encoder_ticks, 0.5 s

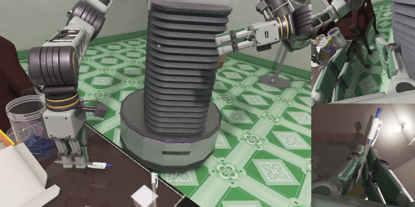R joints 42 24 -23 59 36 -90 102, 695 -347 47, 5 6 -100, 99 -11 4, 8. L joints 21 39 -27 113 107 -80 111, 429 51 270, -26 -88 -40, -94 32 -9, 57. Torso joints 122. Camera 1089 -209 440, -86 9 -51, 6 100 7
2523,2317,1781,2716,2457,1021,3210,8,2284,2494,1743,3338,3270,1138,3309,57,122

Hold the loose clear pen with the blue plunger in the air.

2401,2374,1847,2947,2494,1063,3274,0,2445,2363,1613,3194,3071,1192,3332,37,121
